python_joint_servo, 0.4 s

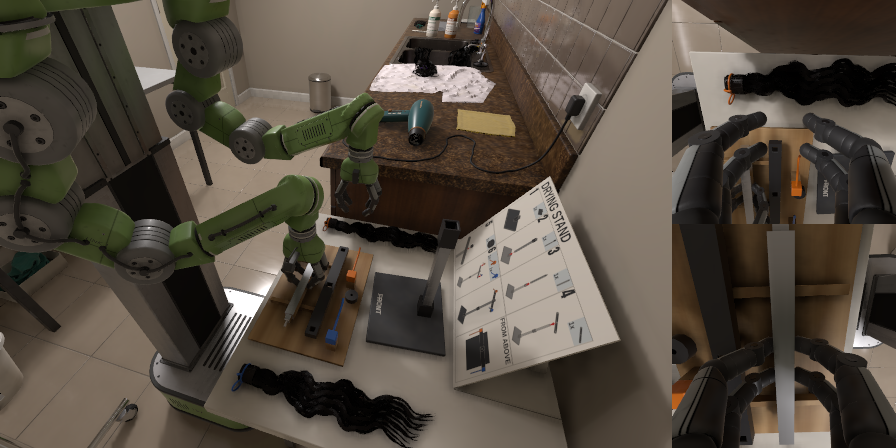R joints -33 -27 57 80 124 143 -23, 362 -14 37, -1 0 -100, -100 0 1, 13, tips 18 -14 146, 18 15 146, -18 15 146, -18 -14 146. L joints -1 -31 83 64 112 157 -67, 439 194 128, 0 0 -100, 100 0 0, 36, tips 18 26 147, 18 -26 147, -18 -26 147, -18 26 147. Torso joints 630. Base. Camera 574 -477 650, -21 73 -65, 96 28 0
right.servo_j([-0.579, -0.474, 0.994, 1.399, 2.164, 2.492, -0.398])
right.gripper.move(0.013)
right.move_thumb(0.018, -0.014, 0.146)
right.move_index(0.018, 0.015, 0.146)
right.move_middle(-0.018, 0.015, 0.146)
right.move_ring(-0.018, -0.014, 0.146)
left.servo_j([-0.012, -0.544, 1.457, 1.113, 1.959, 2.736, -1.169])
left.gripper.move(0.036)
left.move_thumb(0.018, 0.026, 0.147)
left.move_index(0.018, -0.026, 0.147)
left.move_middle(-0.018, -0.026, 0.147)
left.move_ring(-0.018, 0.026, 0.147)
torso.move(0.630)
base.move(0.000, 0.000, 0.000)

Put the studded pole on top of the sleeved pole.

right.servo_j([-0.611, -0.534, 1.240, 1.302, 1.961, 2.646, -0.578])
right.gripper.move(0.000)
right.move_thumb(0.018, 0.019, 0.125)
right.move_index(0.018, -0.031, 0.112)
right.move_middle(-0.018, -0.030, 0.113)
right.move_ring(-0.018, 0.030, 0.113)
left.gripper.move(0.037)
